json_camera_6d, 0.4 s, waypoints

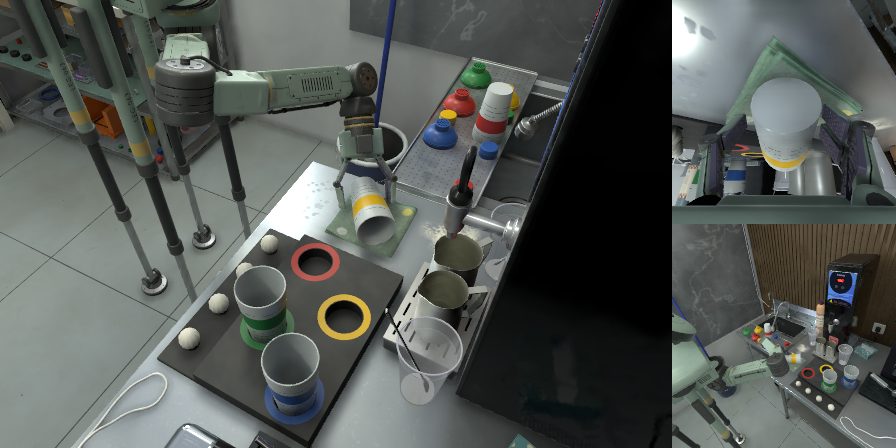R 64 -49 1060, 10 99 14, 99 -11 11, 92. Base. Camera 1578, 0 -68 -73
{"arm": {"position": [0.064, -0.049, 1.060], "rotation": [-0.121, -0.126, 0.985, 0.988, -0.114, 0.107], "gripper": 0.092}, "base": [0.000, 0.000, 0.000]}

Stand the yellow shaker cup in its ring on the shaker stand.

{"arm": {"position": [0.064, -0.047, 1.056], "rotation": [-0.132, -0.235, 0.963, 0.988, -0.114, 0.108], "gripper": 0.092}, "base": [0.001, 0.000, 0.000]}
